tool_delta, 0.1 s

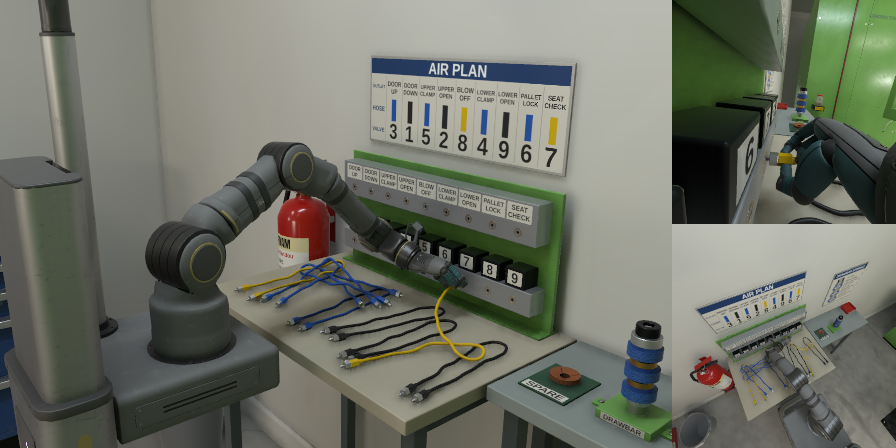R 264 513 1281, 72 69 3, 32 -29 -90, 0, tips 7 32 89, 16 48 92, 5 38 53. Base. Camera 1426, 0 28 96, 100 0 0

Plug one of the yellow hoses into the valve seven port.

R506493502501500500500t512523484i506475479m500500500 B500500500
